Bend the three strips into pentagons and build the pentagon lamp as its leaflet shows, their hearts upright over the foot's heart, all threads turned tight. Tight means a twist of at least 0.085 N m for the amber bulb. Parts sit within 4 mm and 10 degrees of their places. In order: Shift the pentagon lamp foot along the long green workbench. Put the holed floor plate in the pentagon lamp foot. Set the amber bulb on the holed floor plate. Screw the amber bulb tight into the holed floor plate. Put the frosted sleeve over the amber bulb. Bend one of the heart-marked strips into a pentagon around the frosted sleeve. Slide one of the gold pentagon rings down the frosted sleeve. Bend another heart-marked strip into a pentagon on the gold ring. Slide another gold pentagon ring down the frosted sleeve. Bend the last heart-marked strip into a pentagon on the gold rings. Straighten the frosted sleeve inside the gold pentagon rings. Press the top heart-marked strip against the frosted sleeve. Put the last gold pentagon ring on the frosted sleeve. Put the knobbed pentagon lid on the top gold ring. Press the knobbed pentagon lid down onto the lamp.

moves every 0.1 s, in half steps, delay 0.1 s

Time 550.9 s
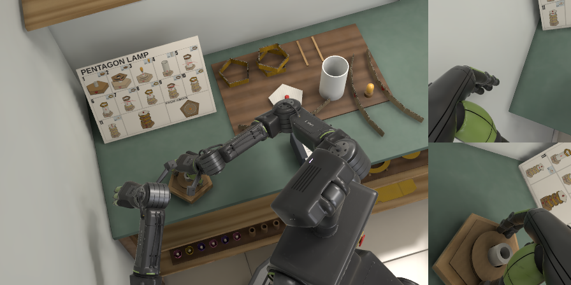C563 R444924438501600500414500551074t515504625i523592625m506593625r490543556l478542550e529884470 L415875402500600500587500450096t515512623i521394624m504394625r487393622l472396602e429856317

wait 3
Rt501508500m500496500
Rt500503500i500499500m500498500
Rt500499500i500501500m500501500
Rt500497500i500503500m500503500
Rt500497500i500503500m500504500
hold
hold
Ri500501500
R501496498t500497500i500503500m500503500
R501474498t500494500i500505500m500505500r500497503l500499501
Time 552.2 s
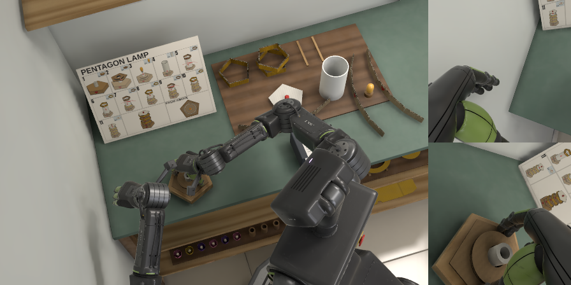C563 R444923438501600500414501551084t515498625i524597625m506598625r490543556l478542550e529884470 L415875402500600500587500450096t515512623i521394624m504394625r487393622l472396602e429856317

R500448500m500504500r500498506l501498505
R502454499r500499505l500498504
R502480499t500499500r500500503l501499506
Rr500500502
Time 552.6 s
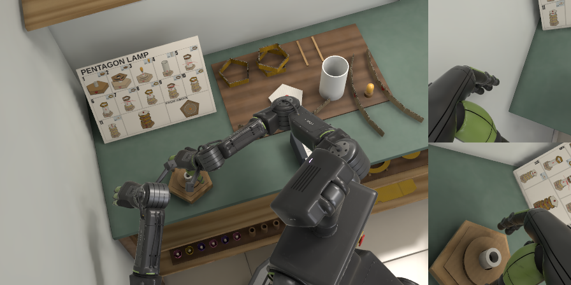C563 R444916438500600500414500551092t515494625i524600625m506601625r490541561l478539555e527881470 L415875402500600500587500450096t515512623i521394624m504394625r487393622l472396602e429856317

Rr500500502l501500504
Rr500500502l500500501
Rt500499500i499500500m500496500r500500502
Rt500498500i497502500m499478496r500500502
Rt500496499i494504499m498453478r500500502
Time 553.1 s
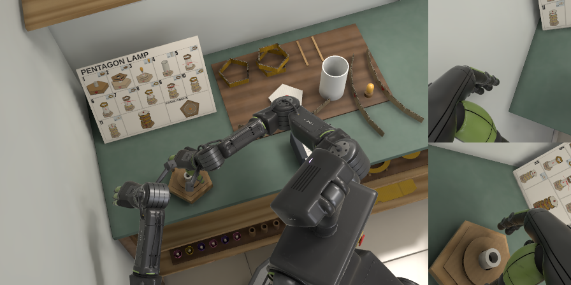C563 R444916438501600500414500551090t515493624i523601625m506594625r490541564l478539558e527881470 L415875402500600500587500450096t515512623i521394624m504394625r487393622l472396602e429856317

Rt500495499i493504499m499452460l500500501
Rm501467459
Ri497501499
hold
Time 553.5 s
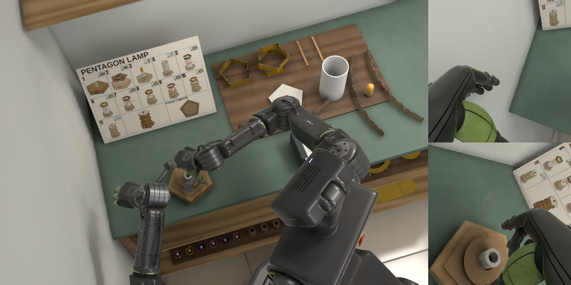C563 R444916438501600500414500551071t515488623i516604624m506546584r490541566l478539559e527881470 L415875402500600500587500450096t515512623i521394624m504394625r487393622l472396602e429856317

Rm501499494
Rm500500495
hold
hold
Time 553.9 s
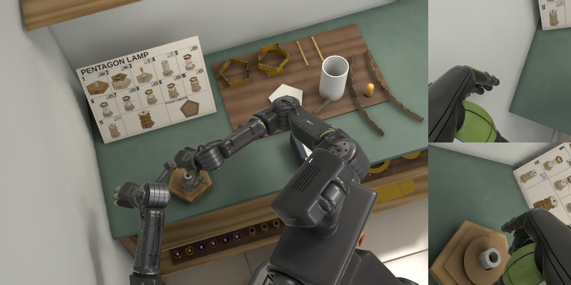C563 R444916438501600500414500551070t515488623i515601625m506544575r490541566l478539559e527881470 L415875402500600500587500450096t515512623i521394624m504394625r487393622l472396602e429856317

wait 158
R505492504t500502501i499500500
R520468525500514500500t500516501i500489500
R538442547500528500500t500513501
R558436557500532500500t500512500i500490499
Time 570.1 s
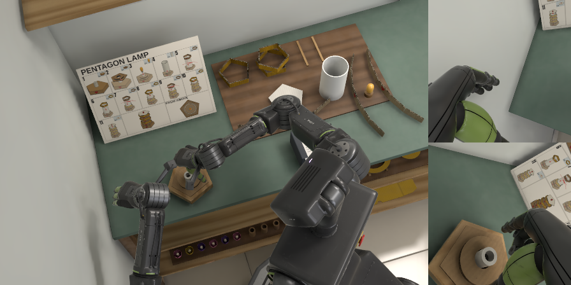C563 R447912442501600500418500557057t515496625i515594626m506544574r490541566l478539559e530879473 L414875402500600500587500450096t515512623i521394624m504394625r487393622l472396602e429856317

R575444558500534500500t500510500i500490500e544474534
R585452557500536500500t500512500i500487500e554476535
R592458556500536500500t500513500i500487500e560480530
R594464555500536500500t500511500i500494500e566468532
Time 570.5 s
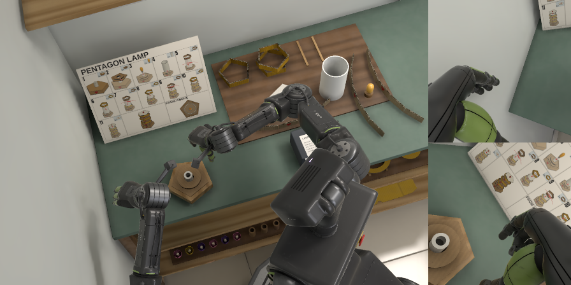C563 R463901455500600500435500576037t515510625i515580626m506544574r490541566l478539559e541874480 L415875402500600500587500450096t515512623i521394624m504394625r487393622l472396602e429856317

R595466553501536498500t500508500i500495500e569446535
R597466552501536498500t500501500i500495500m500500499e577428535
R597468552500536500500t500501500i500497500m501500500e584426527
R600472550498536499500t500502499i500496499e591436516
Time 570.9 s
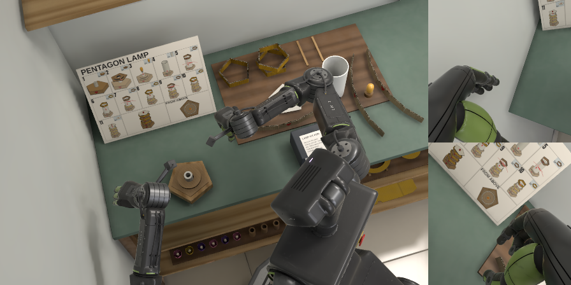C563 R486893468499600501461499592025t515518625i515573625m506544574r490541566l478539559e559861487 L415875402500600500587500450096t515512623i521394624m504394625r487393622l472396602e429856317

R600476550499536498500t501508499i501493499m500500498r500500498l501500498e592452506
R598478548501534498500t500502500i500501500m500500501r500500501l501500501
R598478548500534500500
R600480548501536498500
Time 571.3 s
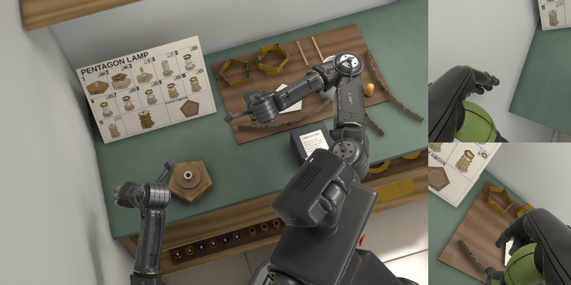C563 R505889478500600500483500599019t515523624i516570625m506544573r490541565l479539559e581851486 L415875402500600500587500450096t515512623i521394624m504394625r487393622l472396602e429856318

R601482547501536498500
R602484545500534500500t500499500
R600486544500534500500
R602488545501536498500
